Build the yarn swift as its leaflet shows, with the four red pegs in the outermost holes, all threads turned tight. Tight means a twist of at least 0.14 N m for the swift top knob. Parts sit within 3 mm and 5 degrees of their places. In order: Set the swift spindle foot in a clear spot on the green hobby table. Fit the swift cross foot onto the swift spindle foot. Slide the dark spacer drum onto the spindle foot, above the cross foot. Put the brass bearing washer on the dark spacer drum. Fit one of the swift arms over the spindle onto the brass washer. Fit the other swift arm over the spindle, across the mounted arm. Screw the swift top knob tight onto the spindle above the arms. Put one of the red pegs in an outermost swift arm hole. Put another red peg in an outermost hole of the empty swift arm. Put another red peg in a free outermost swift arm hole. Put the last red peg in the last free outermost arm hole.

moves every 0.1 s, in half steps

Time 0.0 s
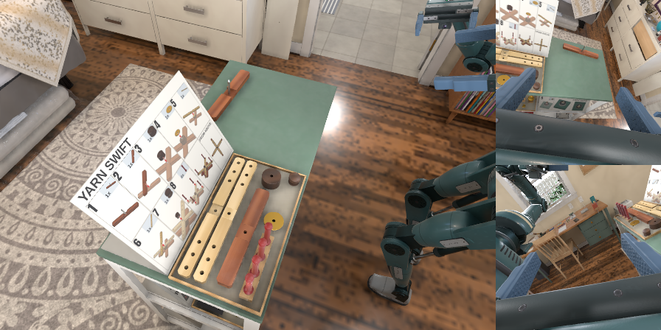C553 R633608445457507410415530543110e709658491 L589579370433550554552480583110e617596280

hold
B501501502
B505505508
B511511516
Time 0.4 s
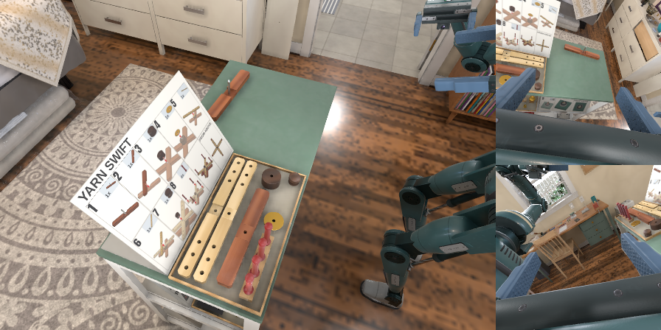C553 R630608444459506409414529541110e707658490 L588579368432550553551480584110e617596279

B517517523
B521522530
B525527537
B529531542
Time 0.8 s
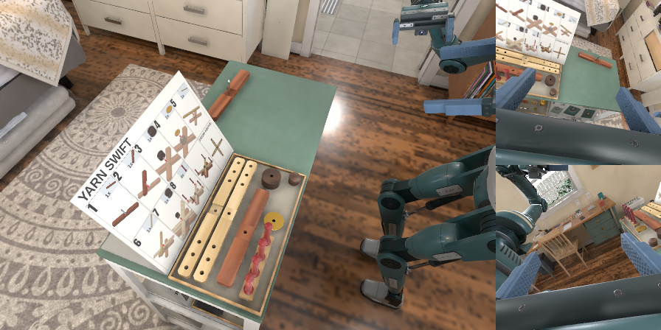C553 R611608433468506406410529533110e686658488 L576579353427550547542480588110e614596269

B532534547
B533536550
B534538552
B535538552
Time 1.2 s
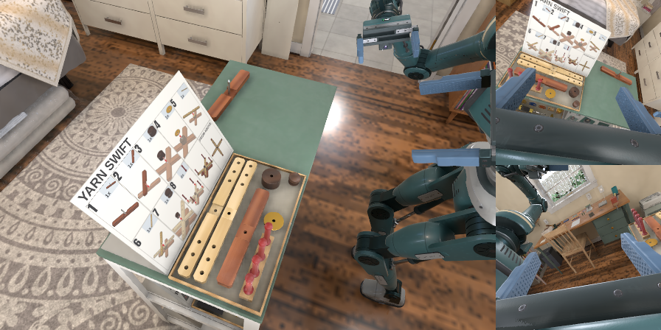C553 R584608412482507402406530519110e651658478 L562579329421550535529480594110e612596251

B535538552
B534537551
B533535549
B530532544
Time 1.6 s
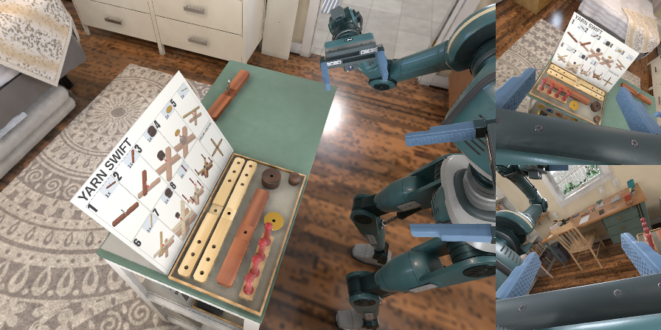C553 R561608388497507400405530505110e617658463 L551579302417550523514480597110e612596233

B526528539
B522523533
B518519527
B513513519
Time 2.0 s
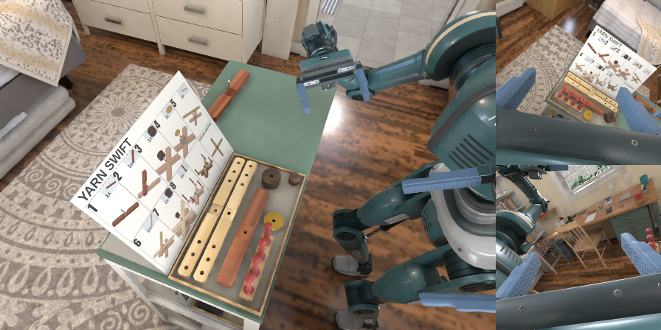C553 R548608372506507400405530496110e595658451 L546579285415551515505480598110e614596221

B508508511
hold
hold
hold
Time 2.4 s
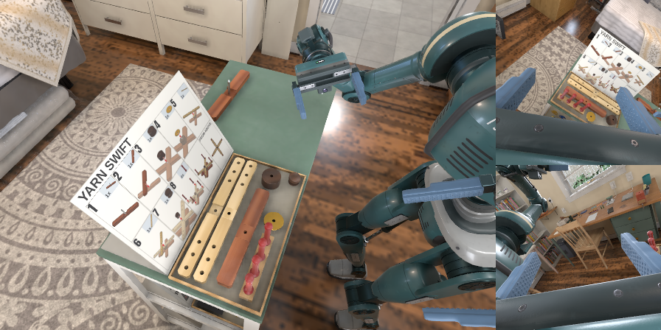C553 R547608370508507401405530495110e591658448 L546579283415550514504480598110e615596219

hold
hold
hold
hold
R494502508503502499460
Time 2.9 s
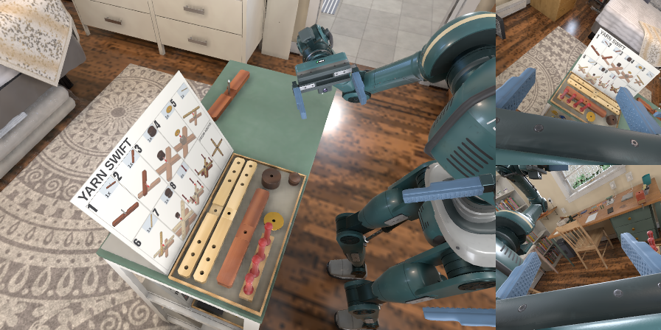C553 R547608370508507401405530495110e591658448 L546579283415550514504480598110e615596219

R487506518505506498460
R477510536508510497460
R467516553512516497460
R454522573518522495460
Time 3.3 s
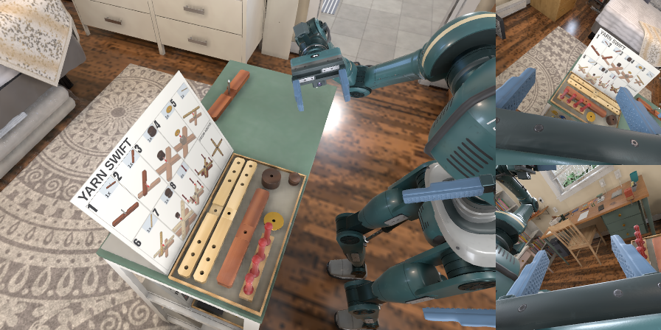C553 R542610377500513401405531504081e593655453 L546579283415550514504480598110e615596219

R444528589520526494460
R441532596523528493460
R440534598524528491466
R441536596523528493500
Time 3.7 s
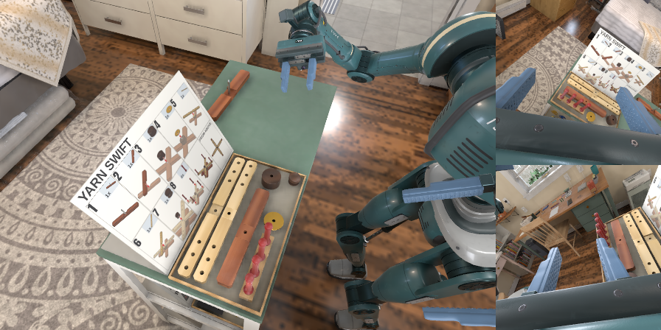C553 R530616397482529406410534528045e597648463 L546579283415550514504480598110e615596219

R440540598525530494500e513472530
R440542598525530494500
R443544597523528493500
R443548597524528491500
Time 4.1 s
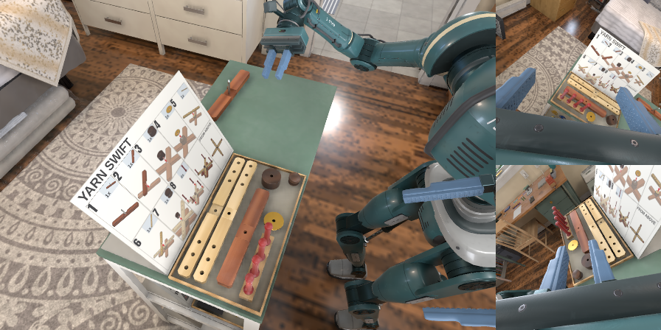C553 R517625418465545418420532551029e599642469 L546579283415550514504480598110e615596219

R446550596523530493500
R446554596525530494500
R446558594525530494500
R447562592525530494500
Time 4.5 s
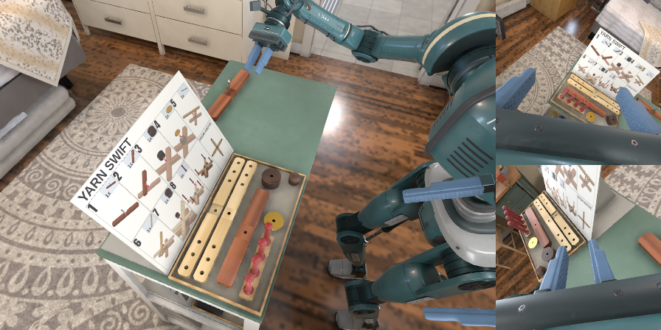C553 R505636439452560436435525572029e599637472 L546579283415550514504480598110e615596219

R451566590523530493500
R454568587524528491500
R455572585524528491500e481502489
R455578581525530494500
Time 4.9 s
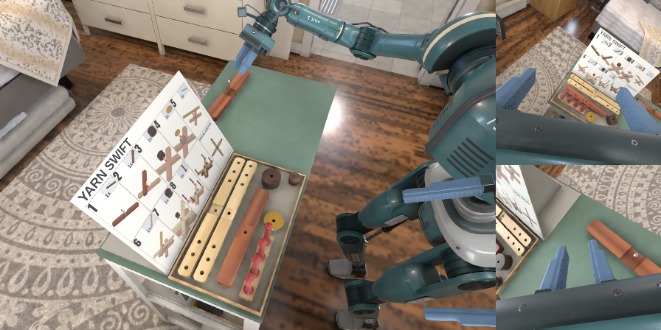C553 R495651458445572459453515587029e596636472 L546579283415550514504480598110e615596219

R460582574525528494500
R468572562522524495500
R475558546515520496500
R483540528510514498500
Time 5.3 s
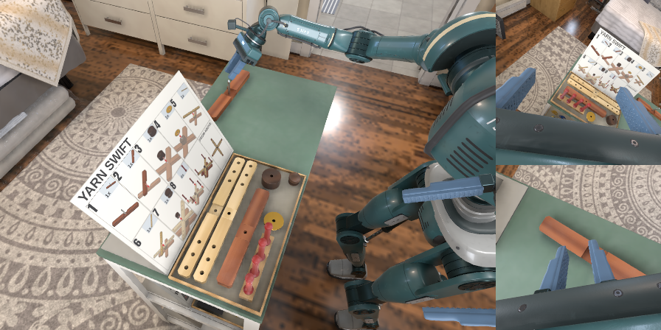C553 R488666472443579480470503595029e593637469 L546579283415550514504480598110e615596219

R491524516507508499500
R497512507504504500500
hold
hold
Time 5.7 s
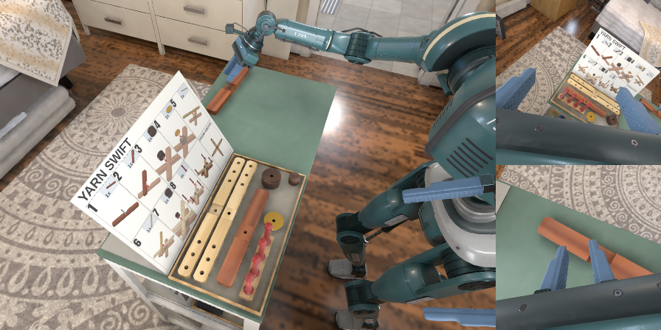C553 R487670474443580485474500597029e592637469 L546579283415550514504480598110e615596219

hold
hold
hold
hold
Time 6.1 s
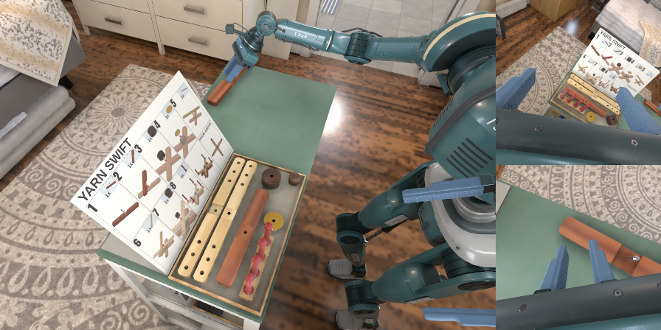C553 R487670474443580485474500597029e592637469 L546579283415550514504480598110e615596219

R498498510500506500500
R498494523500514500500
R497494545500528500500
R495498564499540502500
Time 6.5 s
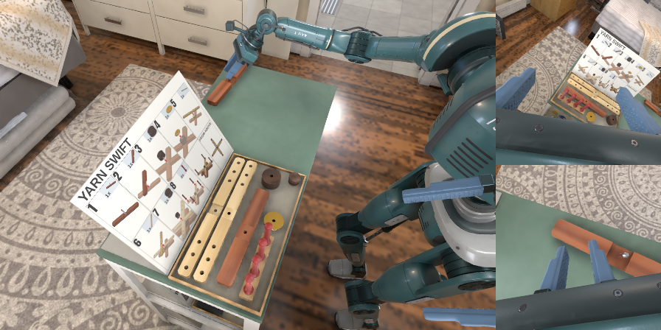C553 R487669479441580491485500599029e592636469 L546579283415550514504480598110e615596219

R494510572501546503500
R495520570502544501500
R497522551500532500500
R499516532500520500500
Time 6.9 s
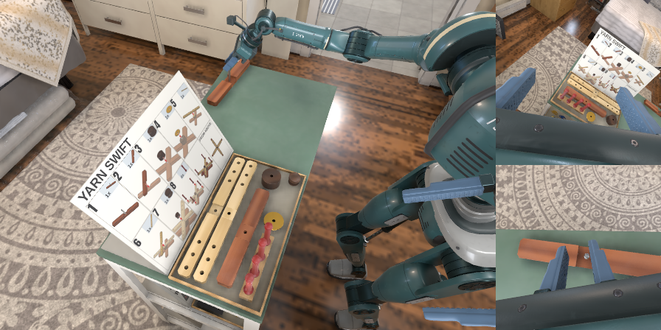C553 R485672493441580508514500599029e591636469 L546579283415550514504480598110e615596219

R500510515502510501500
hold
hold
hold
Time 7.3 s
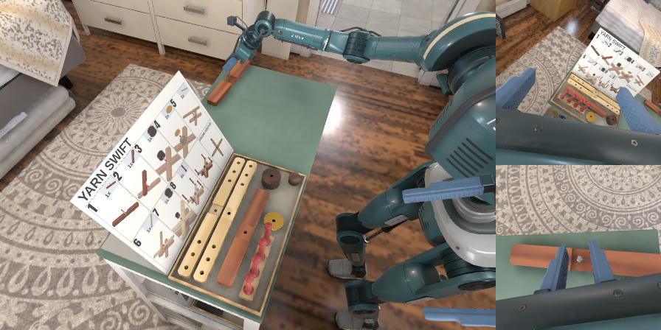C553 R485673495441580512519500598029e590636468 L546579283415550514504480598110e615596219

R500510500
R501522498
R502536496
R502542496
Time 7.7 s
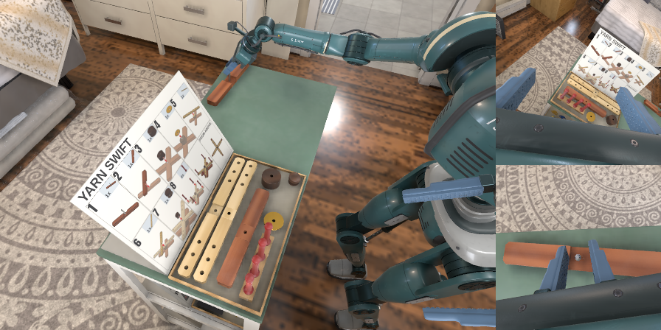C553 R486679494441580512519500598029e591637468 L546579283415550514504480598110e615596219

R501538498
R501526498500502500472
R500512500
hold
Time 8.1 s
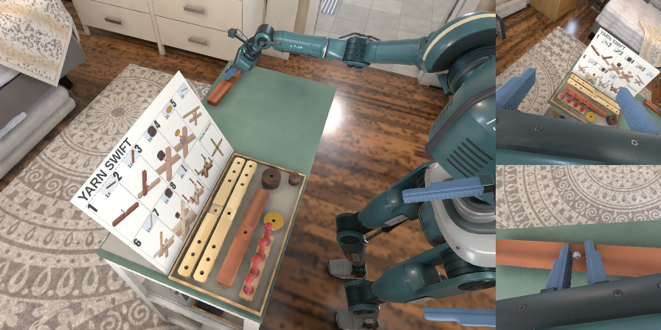C553 R486683494441580512520500598014e591639466 L546579283415550514504480598110e615596219

hold
hold
hold
R500498500
R500488500500500500500
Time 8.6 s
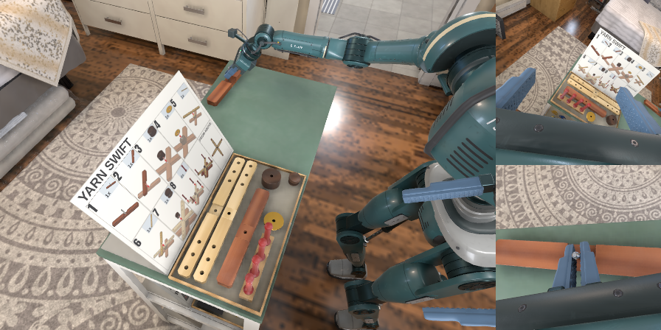C553 R486683494441580512520500598007e591639466 L546579283415550514504480598110e615596219

R502478496500502500500
R511474476500514500500e516510503
R522482451500528500500
R535496423500542500500
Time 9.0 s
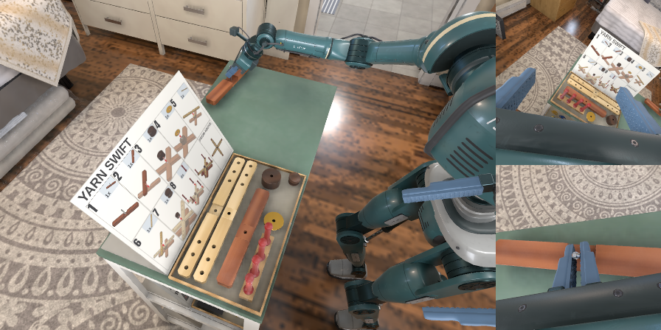C553 R488679489443580518530500595007e594641467 L546579283415550514504480598110e615596219

R544508408500554500500
R546516398500558500500e505532478
R544516403500556500500e490512484
R539516419500548500500e481500489
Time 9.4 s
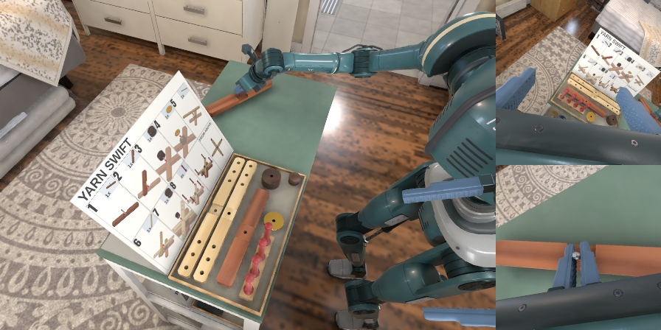C553 R498682469454580539565500576007e596647464 L546579283415550514504480598110e615595219

R530514439500536500500e478494490
R518516464501520498500e485494495
R507514484501508498500e491494500
R504516495
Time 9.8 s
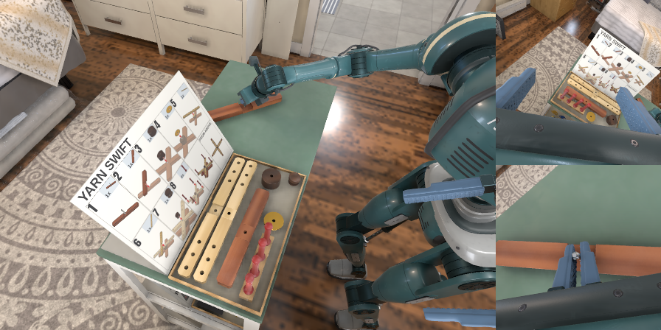C553 R502683460461579547577501563007e593646463 L546579283415550514504480598110e615596219

hold
hold
R500500500500500500500
hold
hold
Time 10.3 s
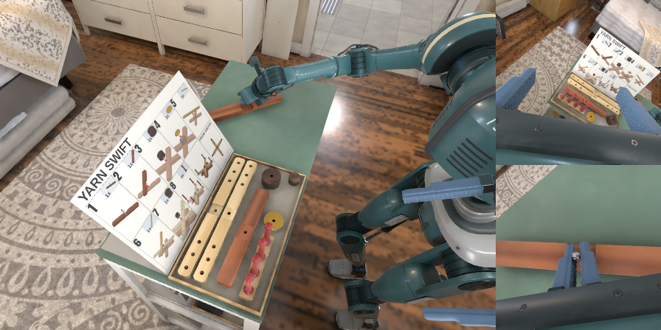C553 R502683460461579547578501563007e593645463 L546579283415550514504480598110e615596219

hold
hold
R500502500500500500523
hold
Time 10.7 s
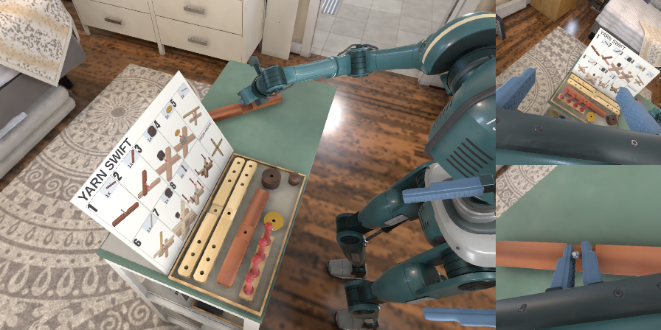C553 R502684460461579547578501563015e593645463 L546579283415550514504480598110e615595219

hold
hold
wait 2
R500498500
R501496498
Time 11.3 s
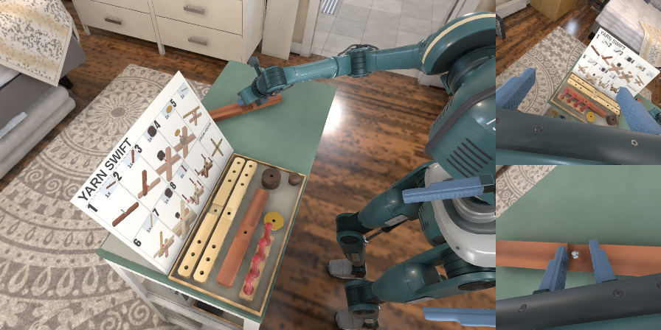C553 R502684460461579547578501563030e593646463 L546579283415550514504480598110e615595219

R502486496499498497500e495484511
R502468496e490464522
R500450496498496499500e488456526
R499450482500490500500e492466518
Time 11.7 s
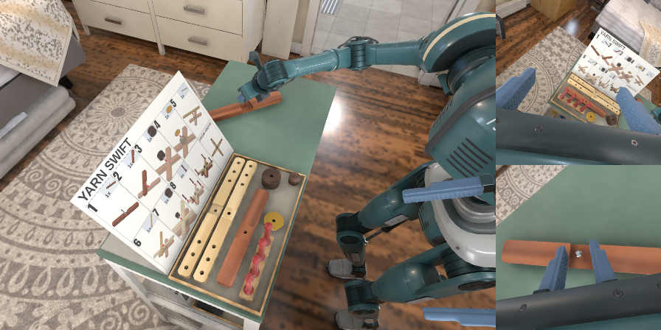C553 R502677459461580546576500564030e591640467 L546579283415550514504480598110e615595219

R499460464500482500500
R498474446498472499500
R499486429498464499520
R497496413498456499500
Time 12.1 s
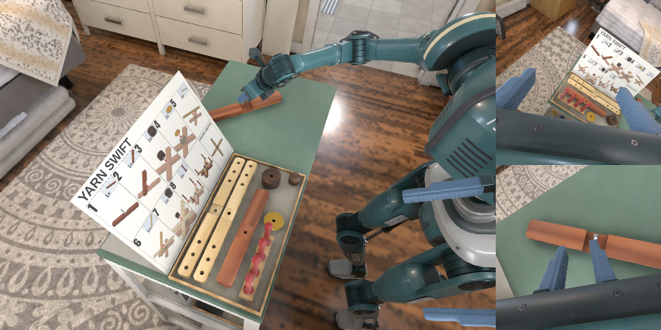C553 R502671449453580537563500578030e591637468 L546579283415550514504480598110e615595219

R499506401498448499500
R499510394498446499500
R501510391498446499500
R501510391498444499500
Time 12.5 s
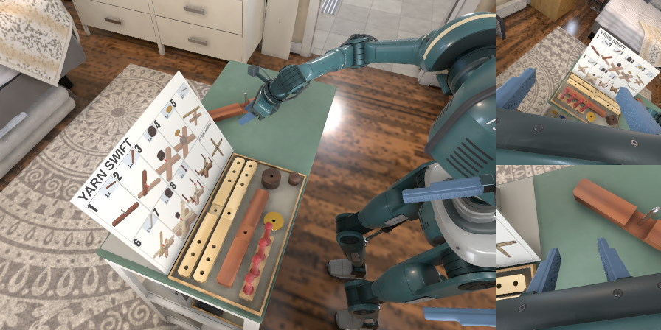C553 R502672426443580516528500596050e590639466 L546579283415550514504480598110e615595219

R503510392498444499500
R503510392497444501500
R504510390497444501500
R505508392498446499500
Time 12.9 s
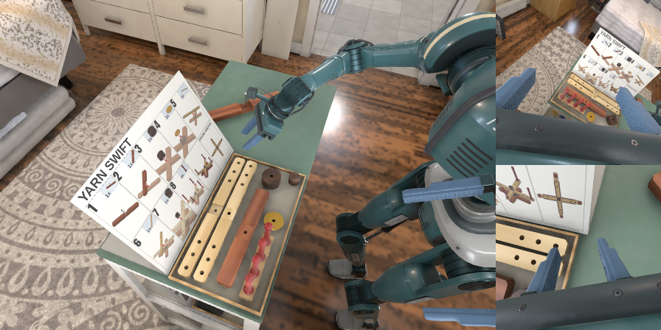C553 R502675403441580492487501599050e586641462 L546579283415550514504480598110e615595219

R506508391498444499500
R507510391498444499500
R507510393500444500500
R508510396500446500500
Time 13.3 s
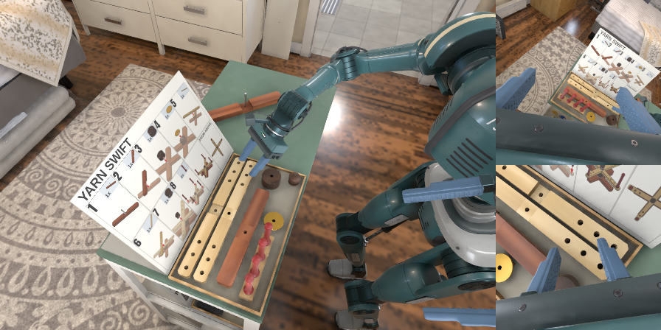C553 R504677380450581469448501586050e579642454 L546579283415550514504480598110e615595219

R508508394498444499500
R511508393498444499500
R511508398500446500500
R511508408500452500500
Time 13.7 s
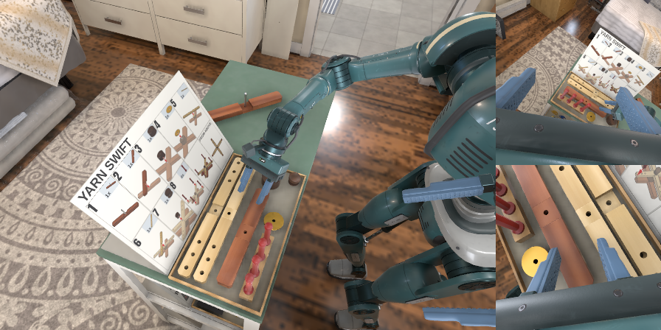C553 R506679357467581451418501558050e571642442 L546579283415550514504480598110e615595219

R508506425499460502500
R504504447499472502500
R504502467498482499500
R502500486
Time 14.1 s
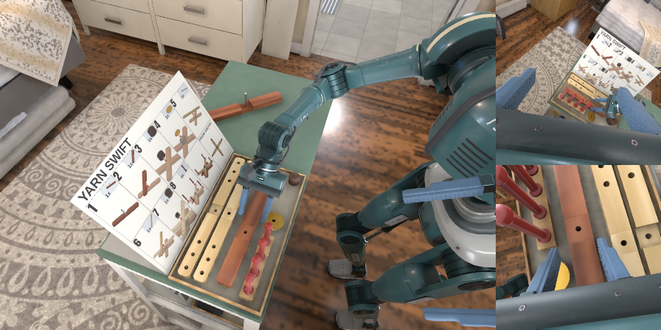C553 R507680344479581445407501538050e566641434 L546579283415550514504480598110e615595219

R501500498500498500500
hold
hold
R496506500
R492512503501500503500
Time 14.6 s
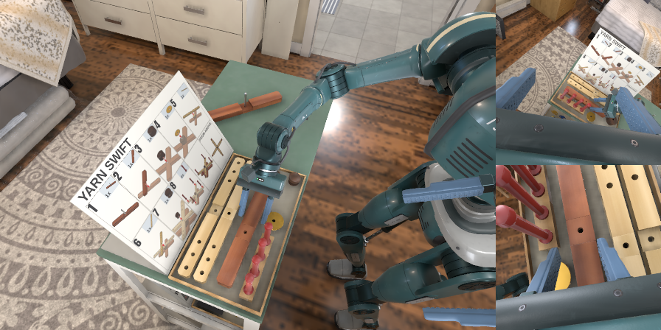C553 R507680344479581445407501537050e566641433 L546579283415550514504480598110e615595219

R492520503
R495526502502500501500
R497526501
R499520502502500501460
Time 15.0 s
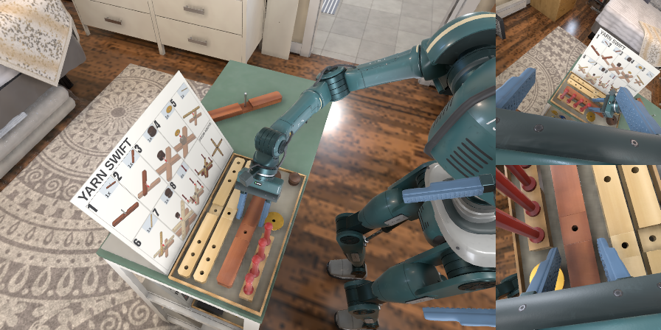C553 R506685344478581445407500537050e566643432 L546579283415550514504480598110e615595219

R500512500500500500460
R500504500500500500460
R500502500500500500490
R500500500500500500490
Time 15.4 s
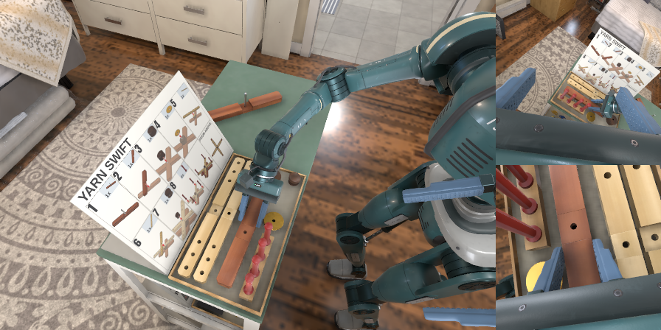C553 R506686345478581446407500537039e567643432 L546579283415550514504480598110e615595219

R500490500500500500490
R501476503
R500454509
R502438521
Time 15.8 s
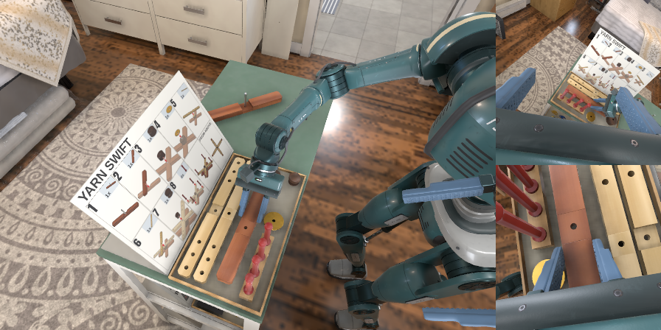C553 R506680346478581446407500537039e566641434 L546579283415550514504480598110e615595219

R505432542500502500500
R509434563
R510444584498504499500
R514454601
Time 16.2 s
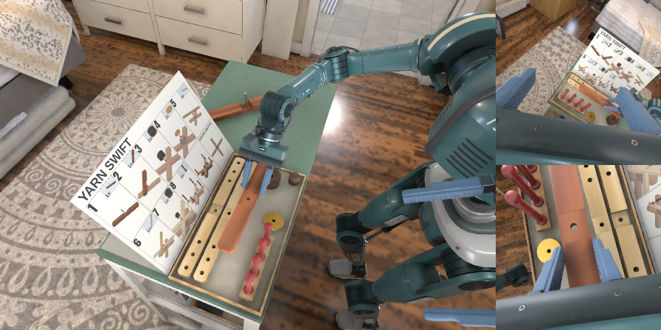C553 R508667361477581446408500539039e568636445 L546579283415550514504480598110e615596219

R517462613500504500500
R516466619500504500500
R516466624500504500500
R516466624498504499500
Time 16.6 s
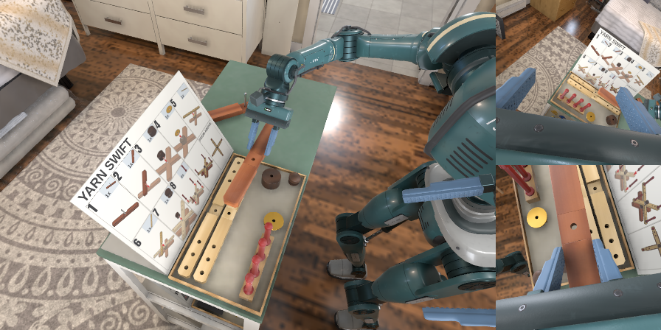C553 R512659387475581447409499542039e579631463 L546579283415550514504480598110e615596219

R516468619498504499500
R515470617500506500500
R513472611500510500500
R511476602500514500500
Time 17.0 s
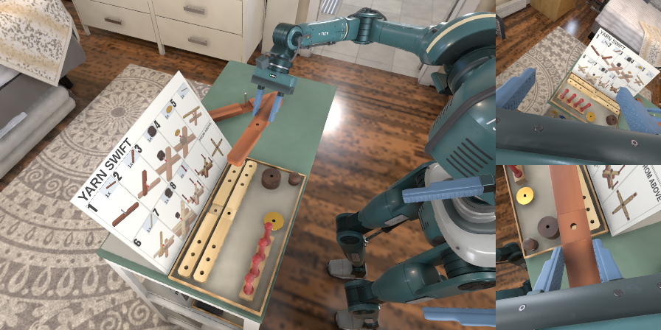C553 R515653411472581448412500547039e593624476 L546579283415550514504480598110e615596219

R507480595501518498500
R507482587500520500500
R504484579500524500500
R502488573500528500500
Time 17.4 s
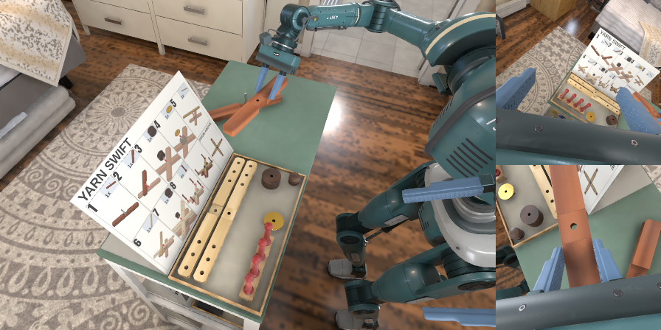C553 R516649429464581453421500561039e604618482 L546579283415550514504480598110e615596219

R500492564500532500500
R498496558502534501500
R497500549502536501500
R496502542500540500500
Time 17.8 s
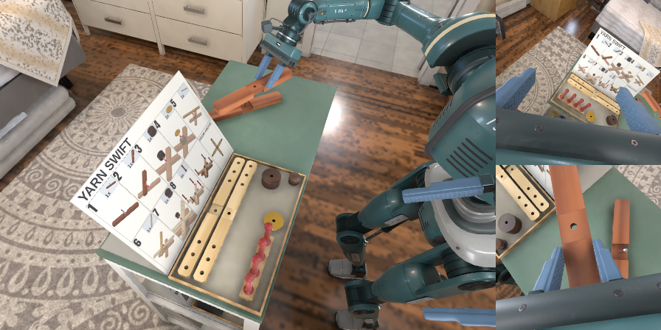C553 R515649441453581465439499579039e611613485 L546579283415550514504480598110e615595219

R493506534500544500500
R491510529500548500500
R490514522500552500500
R489516515499554502500
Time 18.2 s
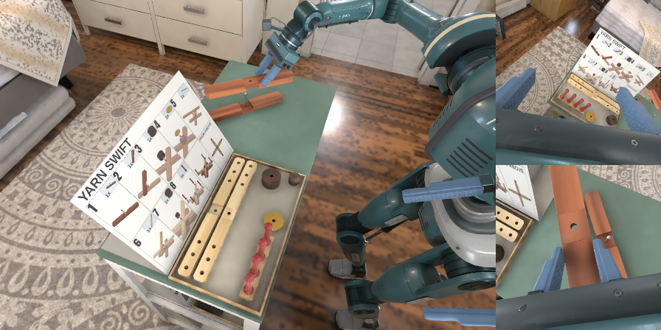C553 R513651447444581484472500596039e614612486 L546579283415550514504480598110e615595219

R488518508502558501500
R489520506502558501500e470522489
R488520503500560500500e459528484
R489520504499560502500e456532480
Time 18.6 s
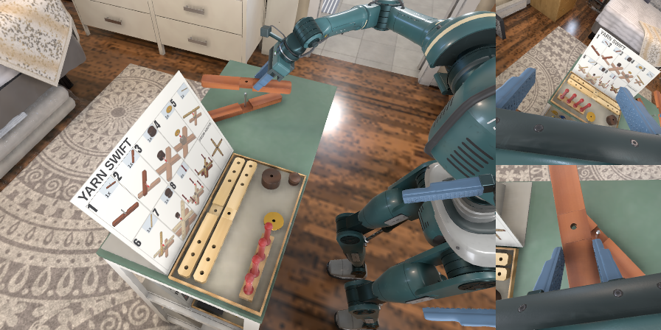C553 R511656448442581509516500599039e608617483 L546579283415550514504480598110e615596219

R492520503499560502500e452534476
R494520504500560500500
R492520503500560500500
R493522501502560501500
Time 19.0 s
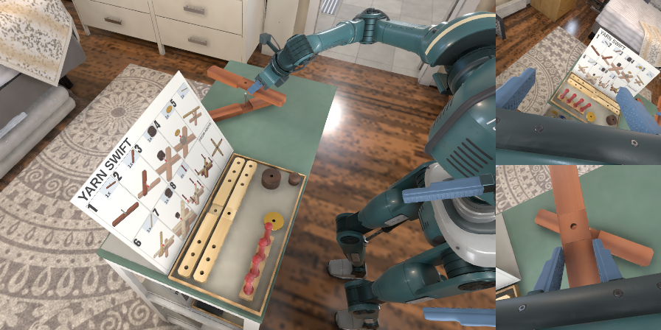C553 R509660449452581533557500582039e597625477 L546579283415550514504480598110e615595219

R495522502502560501500
R497522501500558500500e445520457
R498522499500554500500e449500466
R497520501502546501500e457490474
